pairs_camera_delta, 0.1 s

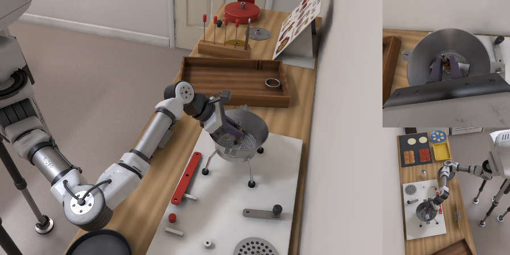R 139 10 995, 77 44 47, 5 68 -73, 18. Base. Camera 1671, 0 -73 -69

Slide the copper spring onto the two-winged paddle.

position x=+0 y=+1 z=+1 rotation rx=-0.5 ry=+0.0 rz=+0.0 grip=+17 | base forward=+0 left=+0 turn_left=+0.0
